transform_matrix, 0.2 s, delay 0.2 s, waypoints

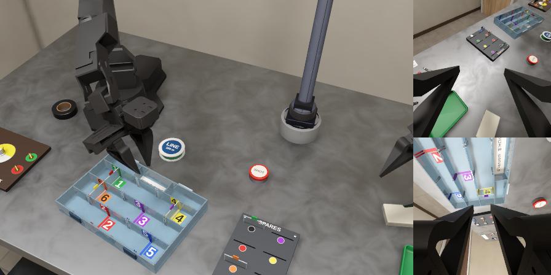R 336 -270 135, 18 43 -89, -93 37 -1, 25. L 281 190 174, 44 -63 -64, -81 -58 0, 66. Camera 796 22 728, -67 -23 -70, -31 95 -1
right matrix: -0.320 -0.931 0.178 0.336 -0.826 0.366 0.429 -0.270 -0.464 -0.009 -0.886 0.135; gripper: 0.025
left matrix: 0.376 -0.813 0.445 0.281 -0.519 -0.582 -0.626 0.190 0.768 0.004 -0.641 0.174; gripper: 0.066

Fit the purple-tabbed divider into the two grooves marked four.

right matrix: -0.362 -0.910 0.202 0.328 -0.808 0.415 0.419 -0.299 -0.465 -0.012 -0.885 0.146
left matrix: 0.363 -0.821 0.440 0.281 -0.526 -0.570 -0.630 0.190 0.769 -0.002 -0.640 0.174
